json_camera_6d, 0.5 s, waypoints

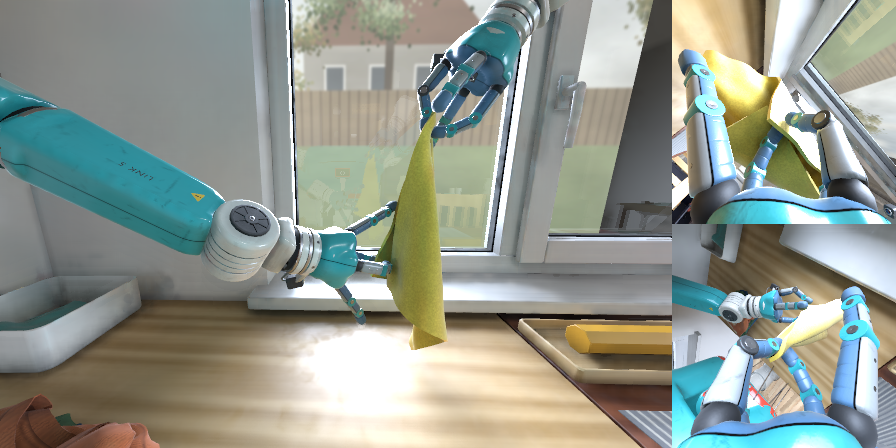R 128 -125 317, -55 81 17, 78 58 -22, 0, tips 0 -8 121, 78 0 121, 0 4 119, -75 0 122. L 70 62 378, 82 21 54, -51 -17 84, 6, tips 0 11 122, 92 0 112, 0 -8 121, -92 0 112. Base. Head 0 12. Camera 305, 0 -98 -21
{"right": {"position": [0.128, -0.125, 0.317], "rotation": [0.284, -0.012, 0.959, 0.782, 0.581, -0.225], "gripper": 0.000, "thumb": [0.000, -0.008, 0.121], "index": [0.078, 0.000, 0.121], "middle": [0.000, 0.004, 0.119], "ring": [-0.075, 0.000, 0.122]}, "left": {"position": [0.070, 0.062, 0.378], "rotation": [-0.265, 0.964, 0.034, -0.511, -0.170, 0.843], "gripper": 0.006, "thumb": [0.000, 0.011, 0.122], "index": [0.092, 0.000, 0.112], "middle": [0.000, -0.008, 0.121], "ring": [-0.092, 0.000, 0.112]}, "base": [0.000, 0.000, 0.000], "head": [0.000, 0.208]}

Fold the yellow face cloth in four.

{"right": {"position": [0.128, -0.125, 0.317], "rotation": [0.285, -0.012, 0.959, 0.782, 0.581, -0.225], "gripper": 0.000, "thumb": [0.000, 0.007, 0.111], "index": [0.078, 0.000, 0.121], "middle": [0.000, -0.016, 0.104], "ring": [-0.075, 0.000, 0.122]}, "left": {"position": [0.070, 0.062, 0.378], "rotation": [-0.265, 0.964, 0.034, -0.511, -0.170, 0.843], "gripper": 0.000, "thumb": [0.000, -0.005, 0.112], "index": [0.087, 0.000, 0.116], "middle": [0.000, 0.014, 0.105], "ring": [-0.086, 0.000, 0.117]}, "base": [0.000, 0.000, 0.000], "head": [0.000, 0.208]}
